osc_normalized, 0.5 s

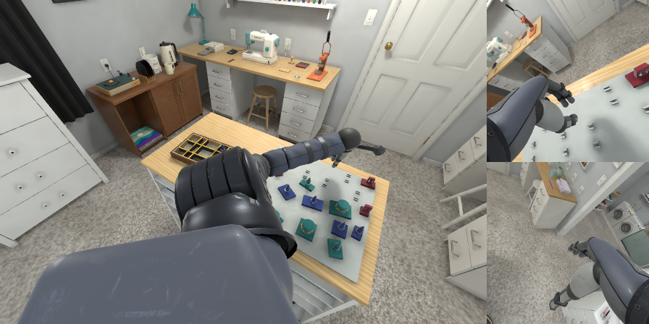R 496 -113 1293, 0 0 -100, 100 0 0, 96, tips 15 -12 123, 21 106 124, 4 106 125, -13 107 122, -28 104 102. L 548 558 959, 0 0 -100, -57 -82 0, 21, tips 15 -29 125, 24 -65 125, 7 -64 125, -10 -40 66, -21 -39 60. Base. Head 79 46. Camera 65 79 1542, 13 68 -72, 98 -19 0

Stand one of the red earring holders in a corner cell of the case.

[0.000, 0.000, 0.000, 0.000, 0.000, 0.000, -1.00, 0.000, 0.000, 0.000, 0.000, 0.000, 0.000, 0.000, 0.000, 0.000, 0.000, 0.000, 0.000, 0.000, 0.000, 0.000, 0.703, -0.382, -0.050, -0.003, 0.004, -0.107, 0.56, 0.000, 0.000, 0.000, 0.000, 0.000, 0.000, 0.000, 0.000, 0.000, 0.000, 0.000, 0.000, 0.000, 0.000, 0.000, 0.000, 0.000, 0.000, 0.000, 0.000]
